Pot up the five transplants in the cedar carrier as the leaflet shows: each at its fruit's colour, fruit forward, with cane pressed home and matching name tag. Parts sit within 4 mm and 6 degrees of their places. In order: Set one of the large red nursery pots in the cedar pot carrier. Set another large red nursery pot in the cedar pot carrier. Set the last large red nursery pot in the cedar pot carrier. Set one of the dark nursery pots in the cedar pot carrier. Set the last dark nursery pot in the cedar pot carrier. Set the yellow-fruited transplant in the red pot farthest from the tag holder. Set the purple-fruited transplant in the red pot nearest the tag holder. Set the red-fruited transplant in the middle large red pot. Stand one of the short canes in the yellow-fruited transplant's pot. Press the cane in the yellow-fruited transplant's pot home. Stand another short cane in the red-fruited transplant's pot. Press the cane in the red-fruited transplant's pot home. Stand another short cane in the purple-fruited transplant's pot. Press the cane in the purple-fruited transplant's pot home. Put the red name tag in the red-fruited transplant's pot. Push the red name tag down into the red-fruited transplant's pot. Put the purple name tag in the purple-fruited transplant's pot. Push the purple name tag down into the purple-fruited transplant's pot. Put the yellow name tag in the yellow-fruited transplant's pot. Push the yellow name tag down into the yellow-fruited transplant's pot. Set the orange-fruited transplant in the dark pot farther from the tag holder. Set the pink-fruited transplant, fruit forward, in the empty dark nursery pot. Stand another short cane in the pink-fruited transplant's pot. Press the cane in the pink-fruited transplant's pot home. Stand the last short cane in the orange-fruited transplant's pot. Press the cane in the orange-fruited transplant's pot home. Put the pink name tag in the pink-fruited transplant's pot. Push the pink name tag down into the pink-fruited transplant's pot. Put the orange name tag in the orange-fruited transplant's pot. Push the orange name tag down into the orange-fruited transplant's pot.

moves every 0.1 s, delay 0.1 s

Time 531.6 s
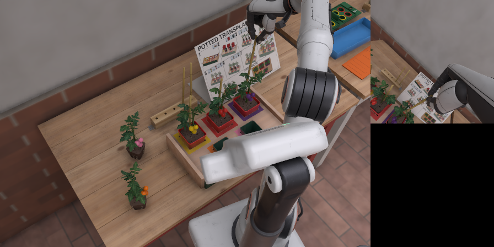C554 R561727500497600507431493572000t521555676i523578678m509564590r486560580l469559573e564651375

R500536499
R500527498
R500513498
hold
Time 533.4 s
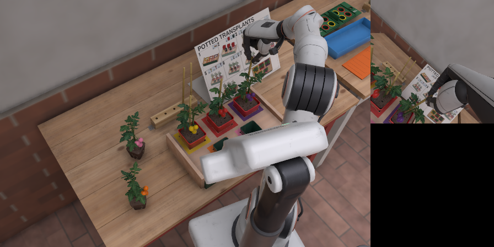C554 R561750500497600507431493572000t521555676i523578678m509564590r486560580l469559573e566654381

hold
hold
R500511499
R500521499
R500522499
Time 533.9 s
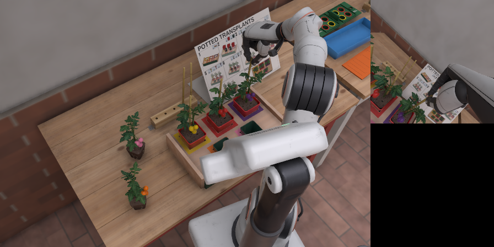C554 R561753500497600507431493572000t521555676i523578678m509564590r486560580l469559573e566654381

R500516498t501508498i501492498r500501499
R500508498t500503499i500497499
Rt500499500i500501500r500499500
Rt500499500r500499500
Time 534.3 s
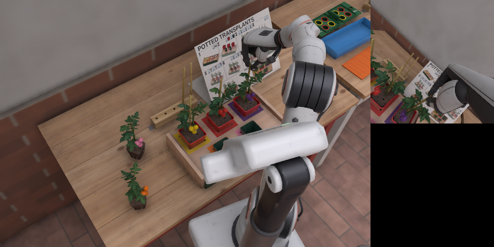C554 R561759500497600507431493572000t521554677i523579678m509564590r486561579l469559572e566655384

Rt500498500i500502500
R500499499t500498500i499502500
Rt500494500i499506500m500499502r500500502l500499502
Rt501490500i499511500m500501505r500499502l501497504
Rt501486500i499515500m500498509r500498508l501498507
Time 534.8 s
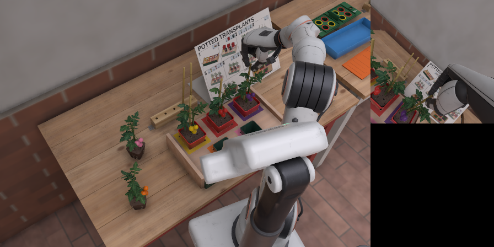C554 R561759500497600507431493572000t521551677i523581678m509564590r486560580l469559573e566655383

Rm499499505r500499506l500499505
Rt500494500m499497507r499499504l500499503
Rm500498506r499500503l500500502
Rm500499505l501500502
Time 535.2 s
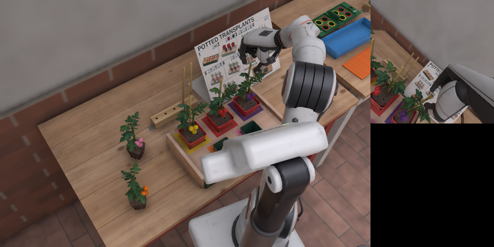C554 R561759500497600507431493572021t522537677i522597678m509562599r486558587l469556580e566655383

Rm500501503r500500503l501500502
R500498499r500500503l501500502
R500492499m500501502r500500503l500500503
R501486499r500500503
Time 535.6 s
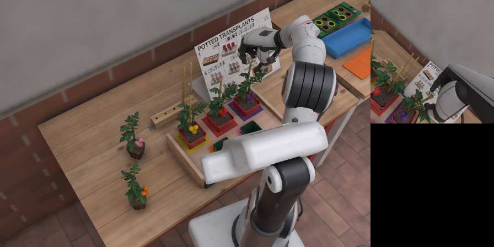C554 R561759500497600507431493572022t521536677i522598678m509561604r486557591l470556582e566655383

R502485497
R503487495l501500500
R506491492
R508495490
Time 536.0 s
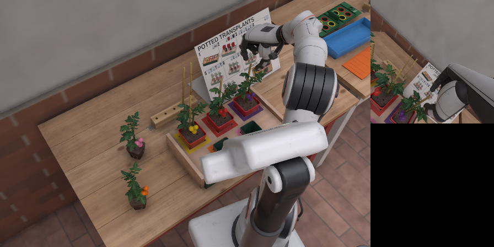C554 R562754499497600508431493572022t521536677i522598678m509561605r486557594l469556585e566654381

R509498489
R509501489
R506505493
R502508497
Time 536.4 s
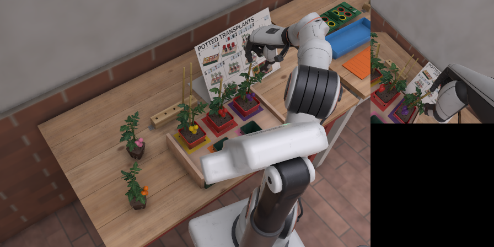C554 R566753495497600508431492572022t521536677i522598678m509561605r486557594l470556584e566653378

R500511498
R501512498
R501512498
hold
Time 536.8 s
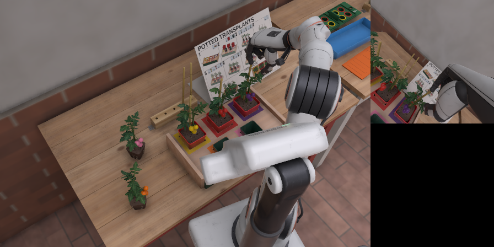C554 R566755495496600509432491572022t521536677i522597678m509561605r486557594l470556584e567653378

R500511498
hold
hold
R500502499
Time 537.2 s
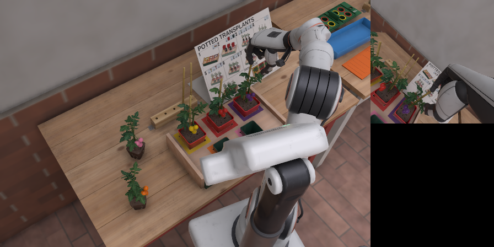C554 R566755495496599510432490572022t521536677i521596678m509562605r486557594l470556584e567653378

R499495500t500503500i500499501
R493493507t500509500i500493500
R487495513t500512500i501487500
R487504512t500512500i501487500
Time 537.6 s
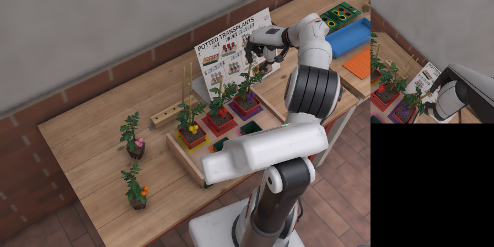C554 R564753497497600508432492572014t522542677i522593678m509562605r486557594l470556584e567653379

R491512508t500501499i500497499
R497515503t500505498i500494498m500500498r500500498l500500499
R499514500t500503500i500496500m499500500r500499500l500499500
R500509499t500501501i500498501
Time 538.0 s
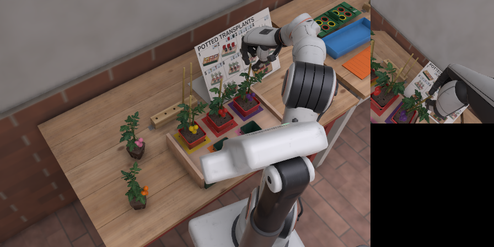C554 R561759500497600507431493572001t522550675i523582677m509562605r486557593l470556584e566655383

Rt500501501i500499501m500500501r500500501l501500501
Ri501497499
Rt500506498i501493498m500500497r500501497l500501497
Rt500509497i501490497m500499495r500500496l501500496
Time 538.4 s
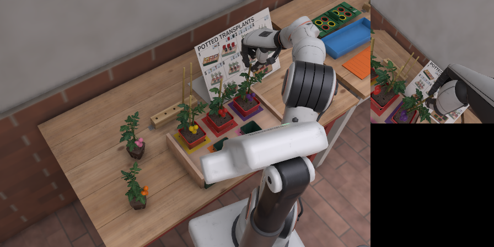C554 R561760500497600507431493572000t522552677i523579678m509562605r486557594l470555585e567655384

Rt500509497i501491497r500500496l501501496
Rt501508498m500500495r500500496l501501496
Rm500500495r500500496
Rm500500496r500501496l500501497
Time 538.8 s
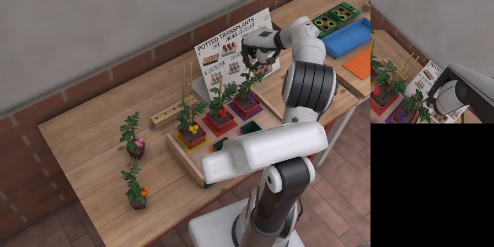C554 R561760500497600507431493572000t521553676i523577677m509561600r486557589l470557580e567655384

Rm500500496r500501496l500501497
Rt501507498i501494498m500500496r500501496l500501497
R500497498t501505499i501496499m500500496r500501496l500501497
R500495499t500503499i500498499m500501497r499502498
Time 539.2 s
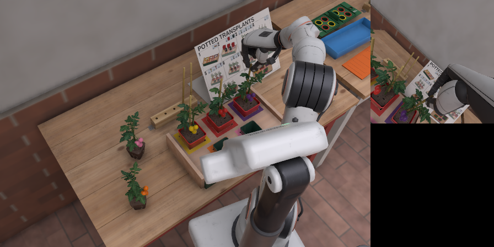C554 R561760500497600507431493572000t522553676i523577677m509562594r486558583l470558575e567655384

R500494499t500502499i500498499m500501499r499502500l501500500
R500494499i500499500m500501502r500501502l501499502
Rt500501500m500500504r500499504l501499503
Rm500499505r500499504l500499504
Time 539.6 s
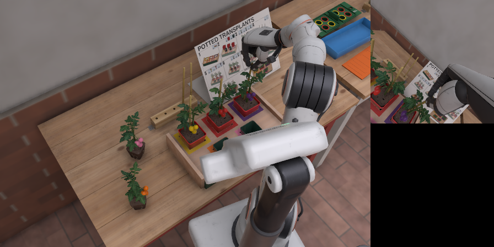C554 R561758500497600508431493572000t522554676i523577678m509563593r486560583l470558575e566655383

Rm500499505r500499504
Rl500499503
Rm500500503r500499502l501499502
Rr500500502l501499502
Rm500500502r500500502
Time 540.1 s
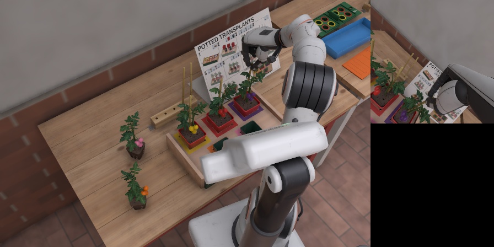C554 R561758500497600507431493572000t522553676i523577678m509562600r486558589l470556580e566655383

hold
R500497499i500501500l500500501
R500488499t500496501i499505501m500500502r500500501l500500501
R500479499499502501500t500488501i499513501m500500503r500500503l500500502
R500480499497506504500t499484500i498518500m500500503l500500503
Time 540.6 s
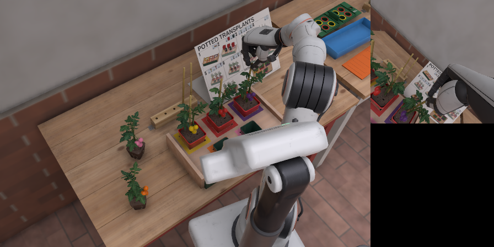C554 R561756500497600507431493572000t522552676i523579678m509562602r486558590l470556582e566655383

R500489499494510507500t500487500m500500502r500499502
R500495500493512509500r500499501l501500501
R500497500493513509500t500498500
R500497499493514509500
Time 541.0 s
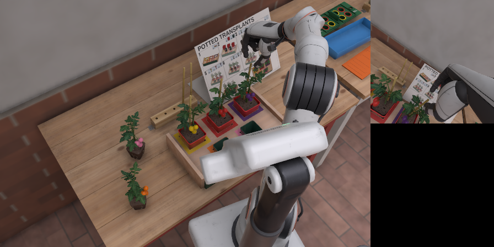C554 R561751500488599501443493582021t521536677i521596678m509562605r486557593l470556585e566654382

R501498499492514509500
R501498499492513509500
R500498500493513509500
R500497500493514509500
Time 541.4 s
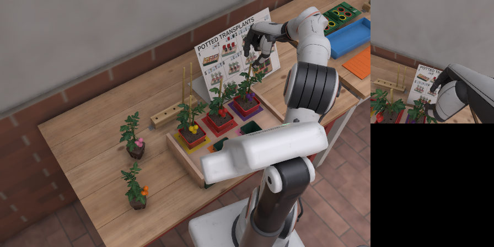C554 R560750500474596492462497592022t521536677i521596678m509562605r486557593l470556585e567655383

R501498499493514509500
R502498499493513509500
R502498500493513509500
R502498501493514509500
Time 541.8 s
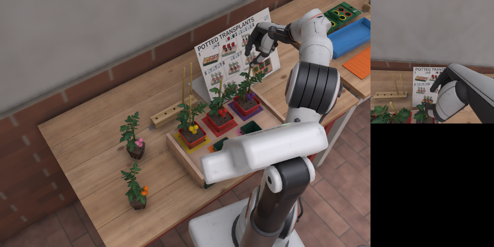C554 R560749500459590488482504598022t521536677i521596678m509562605r486557593l470556585e568655383

R501498501493514509500
R502497501493513509500
R503497501493513509500
R503498501492513509500
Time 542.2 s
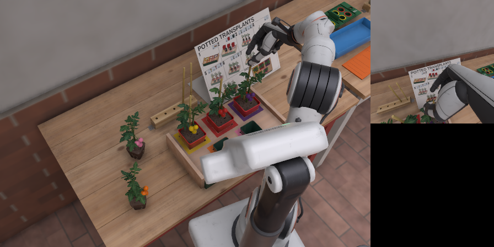C554 R560748501444582489502515599022t521536677i521596678m509562605r486557593l470556585e569655383

R503498501492514509500
R503498502493514509500
R503497502493513509500
R504497502493513509500
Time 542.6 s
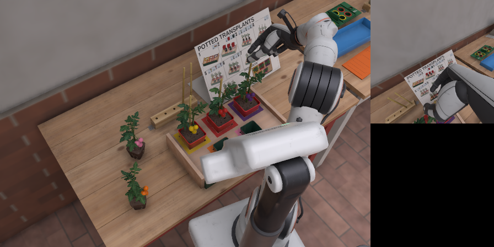C554 R560747502431572493519528594022t521536677i521596678m509562605r486557593l470556585e570656383

R504497503493513509500
R504497503493513509500
R505498503492514509500
R506498502492514509500
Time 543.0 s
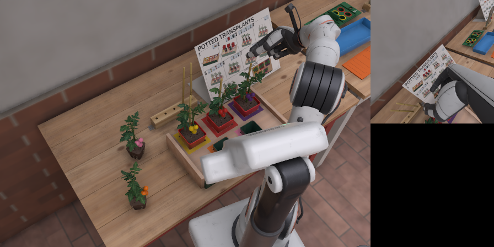C554 R562745505420561500532542585022t521536677i521596678m509562605r486557593l470556585e571656384

R506498502493513509500
R506498502493513509500
R505498502493513509500
R506498503493513509500
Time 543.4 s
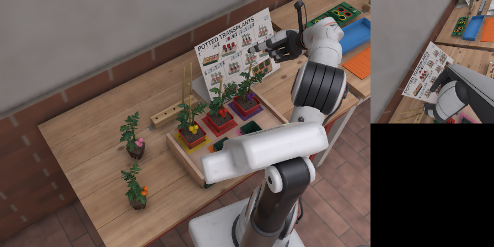C554 R564744507414549511542557571022t521536677i521596678m509562605r486557593l470556585e572656384

R507499503493513509500
R507500502492513509500
R507500502492513509500
R508499502493513509500
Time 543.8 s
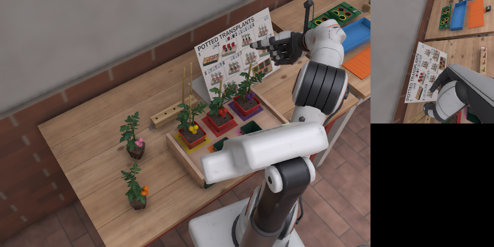C554 R567744509411539524546571554022t521536677i521596678m509562605r486557593l470556585e573656384

R509499502493514510500
R509500502493513509500
R508501502493513509500
R508501502493513509500
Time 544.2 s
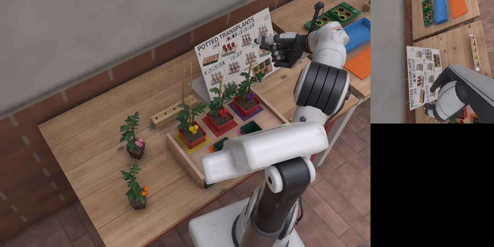C554 R571743511413530539544583536022t521536677i521596678m509562605r486557593l470556585e574657384

R509500501492513510500
R509500501492513510500
R509501501493513509500
R509502501493513509500
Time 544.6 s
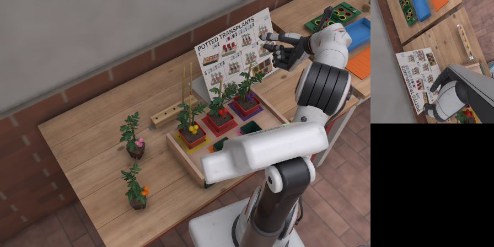C554 R575743513418522553536592516022t521536677i521596678m509562605r486557593l470556585e574657384

R509502500493513509500
R509502500493513509500
R509502500493513510500
R510502499493513510500
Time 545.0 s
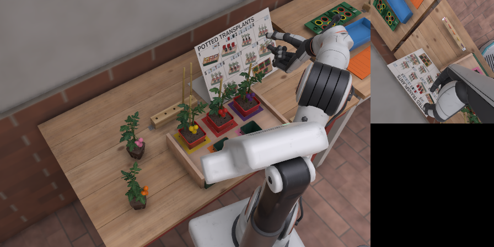C554 R580744515428518567524597500022t521536677i521596678m509562605r486557593l470556585e575657384

R510503499492513510500
R510502499492513510500
R510503499493513509500
R510503498493513509500
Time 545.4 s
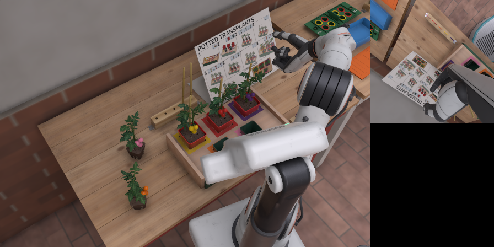C554 R585746516438517577509599486022t521536677i521596678m509562605r486557593l470556585e576657384

R510504498493513510500
R510504498493513510500
R509504497493513509500
R509503497493513509500
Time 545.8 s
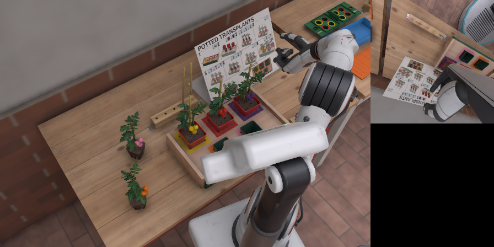C554 R590748516453518586490596475022t521536677i521596678m509562605r486557593l470556585e577657384

R509503497493513510500
R509504496493513510500
R508504496493513510500
R508504496493513510500
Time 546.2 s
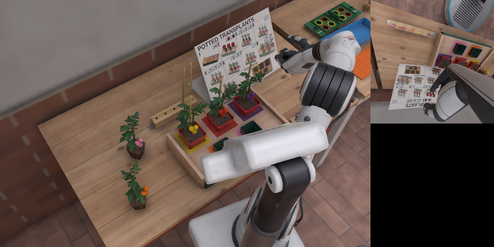C554 R595750515468522592470590468022t521536677i521596678m509562605r486557593l470556585e577657384

R508504496493513510500
R507504495493512510500
R507504494493512510500
R507505494493513510500
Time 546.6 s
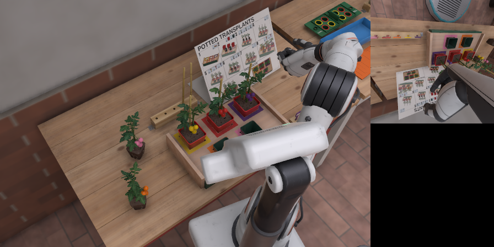C554 R600753514485530594448579467022t521536677i521596678m509562605r486557593l470556585e578658384

R507505494493513510500
R507506494493513510500
R507506494493513510500
R507508494493513510500
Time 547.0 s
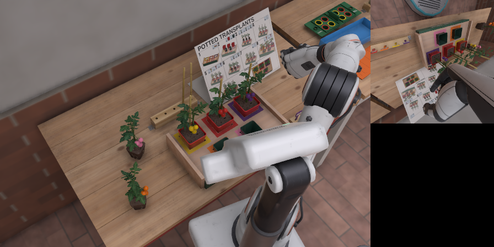C554 R604756511499539592431566471022t521536677i521596678m509562605r486557593l470556585e579658384

R507510494493513510500
R507515494493512510500
R507521495493512510500
R506531496494510508500
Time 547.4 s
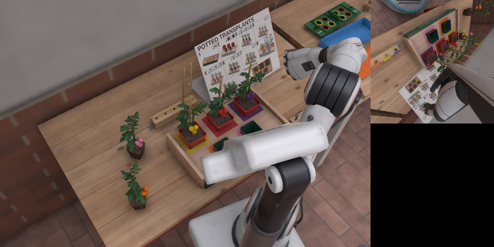C554 R608762509509551586416551479022t521536677i521596678m509562605r486557593l470556585e581659385

R504537496496507505500
R502525497498504503500
R500507498
hold
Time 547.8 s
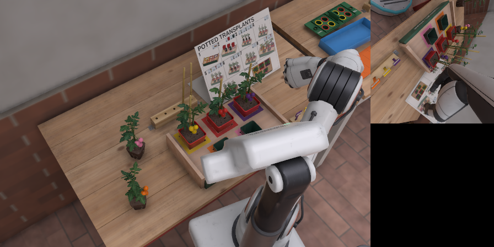C554 R611776508514558580410541486022t521536677i521596678m509562605r486557593l470556585e585664390

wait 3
R499499499
hold
hold
R499509499
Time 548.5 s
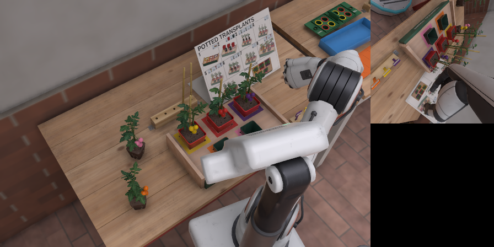C554 R611776507514558580410541486022t521536677i521596678m509562605r486557593l470556585e585663390

R499518499
R499514499
hold
hold
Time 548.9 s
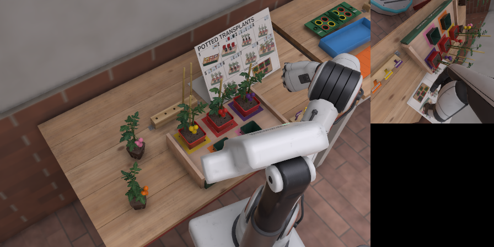C554 R610781508514558580410541486022t521536677i521596678m509562605r486557593l470556585e586665392

hold
hold
B496500500
B486501500
B471503500
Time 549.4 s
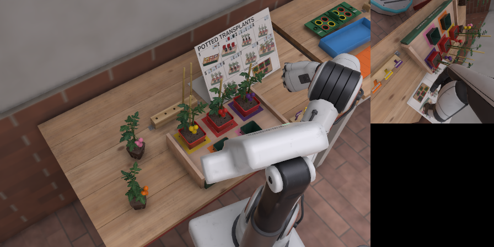C554 R610781507514558580410541486022t521536677i521596678m509562605r486557593l470556585e586665392

B457504500
B448505500
B444505500
B446504500
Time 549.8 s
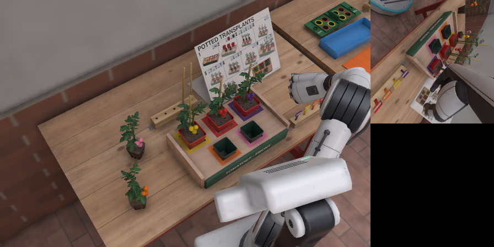C554 R616781490514558580410541486022t521536677i521596678m509562605r486557593l470556585e591665375

B451504500
B461503500
B474502500
B489501500
